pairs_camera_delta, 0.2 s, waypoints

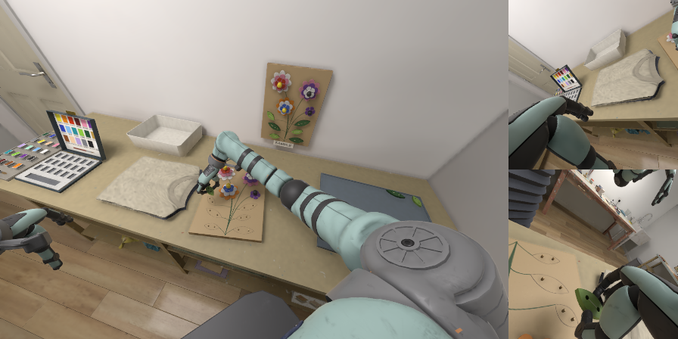R -171 83 652, -4 72 70, -79 40 -46, 11, tips 15 22 90, 15 55 91, 6 37 53. L -383 140 336, -5 71 70, 50 63 -60, 81, tips 13 10 103, 18 -89 104, 3 -90 105. Base. Head -30 40. Camera 606, 5 -71 -70

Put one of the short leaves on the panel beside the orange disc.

R: position x=-6 y=+18 z=+17 rotation rx=+0.1 ry=-0.7 rz=-0.6 grip=-11 thumb thumb_x=+0 thumb_y=+3 thumb_z=-1 index index_x=+1 index_y=-5 index_z=-2 middle middle_x=+0 middle_y=+0 middle_z=+0 | L: position x=+0 y=+0 z=+0 | base forward=+0 left=+0 turn_left=+0.0
